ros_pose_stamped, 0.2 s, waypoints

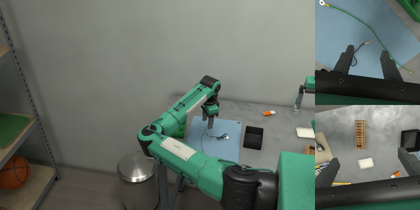R 547 3 311, 0 0 -100, 0 100 0, 110. L 634 411 94, 1 1 -100, 85 53 1, 51. Camera -522 286 1093, 76 24 -61, 26 -96 -6
right_pose: {position: {x: 0.5473, y: 0.0025, z: 0.3108}, orientation: {x: 0.000, y: -1.000, z: 0.001, w: 0.001}}
right_gripper: {position: 0.1100}
left_pose: {position: {x: 0.6345, y: 0.4112, z: 0.0938}, orientation: {x: -0.483, y: -0.876, z: -0.007, w: 0.000}}
left_gripper: {position: 0.0505}

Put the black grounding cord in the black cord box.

right_pose: {position: {x: 0.5472, y: 0.0024, z: 0.3109}, orientation: {x: 0.000, y: -1.000, z: 0.000, w: 0.000}}
left_pose: {position: {x: 0.6340, y: 0.3670, z: 0.0919}, orientation: {x: -0.526, y: -0.851, z: -0.006, w: 0.000}}
